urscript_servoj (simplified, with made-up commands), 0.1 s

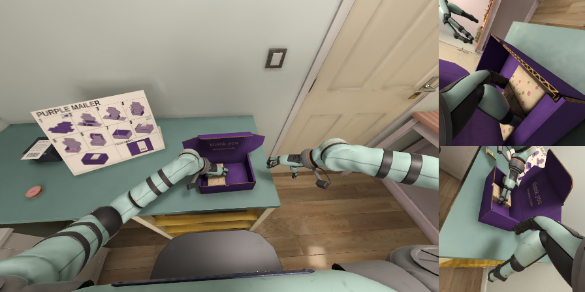R joints 35 86 -58 126 84 -37 0, 364 -262 118, 7 -5 -100, 53 85 0, 81, tips 13 -10 103, 17 88 105, 4 90 105. L joints 30 21 -46 97 65 -72 -20, 409 -7 22, 25 1 -97, -4 100 0, 72, tips 13 3 104, 17 -83 105, 4 -82 105. Torso joints 347. Base. Head -3 49. Camera 88 -6 623, 63 -3 -77, -5 -100 0
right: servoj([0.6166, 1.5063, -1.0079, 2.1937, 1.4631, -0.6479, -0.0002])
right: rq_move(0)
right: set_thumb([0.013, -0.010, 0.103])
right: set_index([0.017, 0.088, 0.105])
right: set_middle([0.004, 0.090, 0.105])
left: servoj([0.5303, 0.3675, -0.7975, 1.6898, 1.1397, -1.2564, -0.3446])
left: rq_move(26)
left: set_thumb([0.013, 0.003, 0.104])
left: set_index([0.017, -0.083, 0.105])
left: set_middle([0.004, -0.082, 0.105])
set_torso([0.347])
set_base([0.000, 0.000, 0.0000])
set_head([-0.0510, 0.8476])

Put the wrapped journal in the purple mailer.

right: set_index([0.017, 0.089, 0.104])
right: set_middle([0.004, 0.089, 0.105])
left: servoj([0.5294, 0.3680, -0.7974, 1.6887, 1.1385, -1.2537, -0.3466])
left: rq_move(74)
left: set_thumb([0.013, -0.014, 0.106])
left: set_index([0.017, -0.072, 0.107])
left: set_middle([0.004, -0.075, 0.105])
set_base([0.000, 0.000, 0.0001])
